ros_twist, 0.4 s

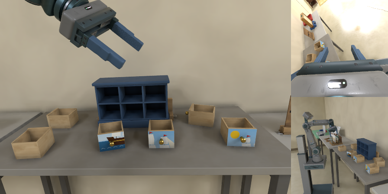R 342 -204 391, 16 -75 -64, -95 6 -30, 76. Base. Camera -3 -377 416, 88 36 -30, 36 -93 -5

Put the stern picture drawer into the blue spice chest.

twist: {linear: {x: 0.102, y: 0.110, z: -0.119}, angular: {x: 0.93, y: -0.81, z: -0.66}}
gripper: {position: 0.055}
cmd_vel: {linear: {x: 0.000, y: 0.000}, angular: {z: 0.000}}
